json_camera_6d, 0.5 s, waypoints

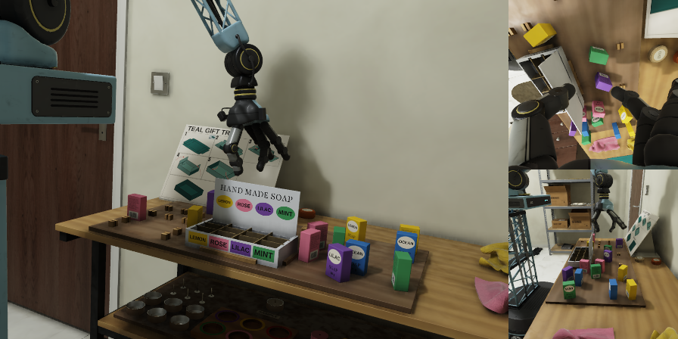R -13 -12 1208, 6 99 11, 67 -12 73, 62, tips 0 -43 176, 30 125 157, 0 42 178, -30 124 157. Base. Camera 1155, 8 -99 -15
{"arm": {"position": [-0.013, -0.012, 1.208], "rotation": [-0.737, -0.034, 0.675, 0.673, -0.123, 0.729], "gripper": 0.062, "thumb": [0.000, -0.043, 0.176], "index": [0.030, 0.125, 0.157], "middle": [0.000, 0.042, 0.178], "ring": [-0.030, 0.124, 0.157]}, "base": [0.000, 0.000, 0.000]}

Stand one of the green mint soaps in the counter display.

{"arm": {"position": [-0.025, 0.067, 1.253], "rotation": [-0.608, 0.042, 0.793, 0.790, -0.068, 0.610], "gripper": 0.063, "thumb": [0.000, -0.044, 0.176], "index": [0.030, 0.124, 0.158], "middle": [0.000, 0.042, 0.178], "ring": [-0.030, 0.124, 0.158]}, "base": [0.000, 0.000, 0.001]}
